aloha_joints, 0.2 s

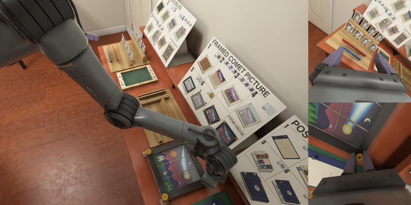R joints 12 9 61 69 38 -81 -23, 249 -643 36, 0 0 -100, 97 25 0, 23. L joints -38 32 7 115 -18 -12 -128, 394 327 172, 80 -26 -53, -8 -94 34, 94. Torso joints 607. Base. Camera -54 -654 807, 44 45 -78, 71 -71 -1
[-0.660, 0.564, 0.131, 2.008, -0.321, -0.213, -2.229, 1.00, 0.202, 0.164, 1.060, 1.201, 0.664, -1.412, -0.404, 0.24, 0.607, 0.000, 0.000, 0.000]

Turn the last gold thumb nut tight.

[-0.660, 0.565, 0.131, 2.007, -0.321, -0.213, -2.228, 1.00, 0.268, 0.173, 1.092, 1.154, 0.862, -1.361, -0.171, 0.18, 0.607, 0.000, 0.000, 0.000]
